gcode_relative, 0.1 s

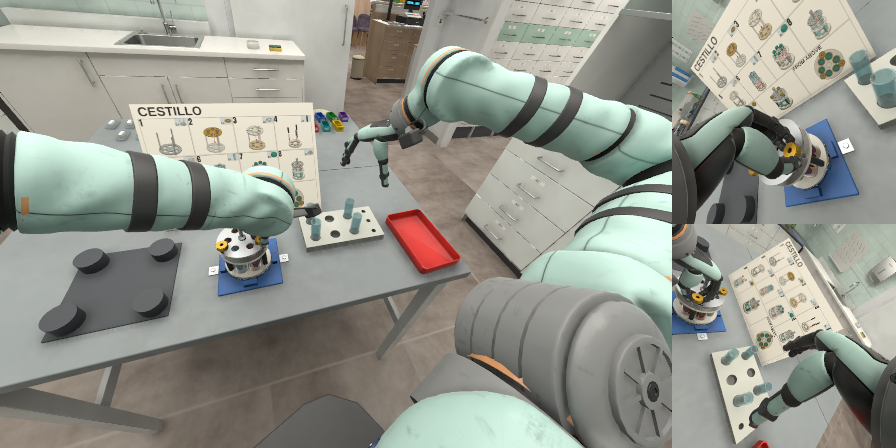R 412 -362 241, 0 0 -100, 98 18 0, 81, tips 13 -10 103, 20 89 104, 6 90 105. L 467 -149 115, 0 0 -100, -100 1 0, 17, tips 12 -24 104, 20 -54 105, 5 -53 105. Base. Camera 139 -55 497, 52 -47 -71, -60 -80 9

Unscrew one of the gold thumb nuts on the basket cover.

T2 G91 G1 X-0.2 Y-0.4 Z-0.2 A0.2 B0.2 C-9.9 S18.4
T2 M100 (thumb) 0.3 0.9 0.0
T2 M100 (index) 0.1 -1.2 0.2
T2 M100 (middle) 0.0 -1.1 0.3
